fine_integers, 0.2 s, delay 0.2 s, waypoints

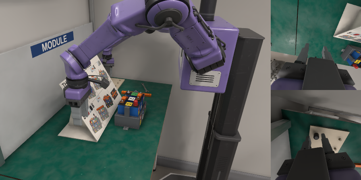R 596 -471 841, 0 0 -100, -96 -27 0, 37. L 467 337 1013, 0 0 -100, -3 -100 0, 46. Base. Camera 195 943 1435, 12 -89 -44, -99 -15 3
59644,-47133,84090,-25001,18968,4,3656,46656,33685,101285,-31398,405,36,4580,0,0,0

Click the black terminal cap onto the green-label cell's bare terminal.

59644,-47133,82490,-25023,18902,-21,3656,46688,33661,101197,-31386,558,7,4580,-4,3,10
